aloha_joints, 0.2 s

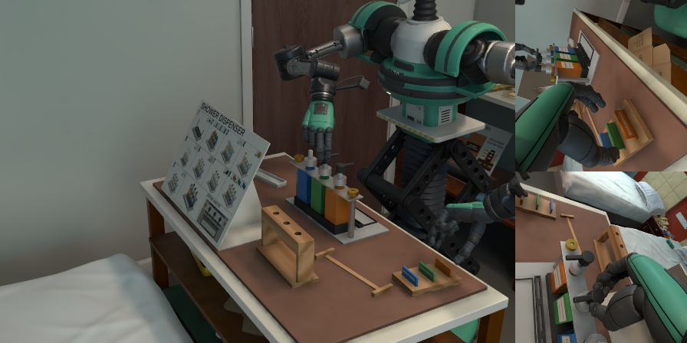R joints 78 12 -77 96 57 -67 31, 451 154 1010, 1 3 -100, 62 78 3, 14, tips 16 31 123, 23 62 125, 7 59 124, -10 43 56, -22 41 51. L joints 45 100 -76 83 160 -61 -158, 364 521 900, 56 -5 -83, 9 100 0, 63, tips 15 -8 124, 24 -86 125, 7 -86 125, -10 -40 66, -21 -39 59. Torso joints 296. Base. Camera 1292 1424 1627, -42 -82 -40, -89 46 -1
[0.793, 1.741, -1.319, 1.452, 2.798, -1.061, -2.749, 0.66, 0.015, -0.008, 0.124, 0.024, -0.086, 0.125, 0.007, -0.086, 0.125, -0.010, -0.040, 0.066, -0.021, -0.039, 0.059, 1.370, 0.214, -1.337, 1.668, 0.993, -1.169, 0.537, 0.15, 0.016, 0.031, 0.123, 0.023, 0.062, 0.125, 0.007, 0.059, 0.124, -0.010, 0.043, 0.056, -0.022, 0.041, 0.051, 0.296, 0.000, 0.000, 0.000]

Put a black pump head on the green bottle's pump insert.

[0.794, 1.742, -1.318, 1.452, 2.798, -1.062, -2.749, 0.66, 0.015, -0.007, 0.124, 0.024, -0.086, 0.125, 0.007, -0.086, 0.125, -0.010, -0.040, 0.065, -0.021, -0.039, 0.059, 1.374, 0.210, -1.335, 1.669, 1.001, -1.181, 0.537, 0.00, 0.019, 0.062, 0.110, 0.021, 0.046, 0.119, 0.005, 0.044, 0.117, -0.010, 0.042, 0.056, -0.022, 0.042, 0.051, 0.296, 0.000, 0.000, 0.000]
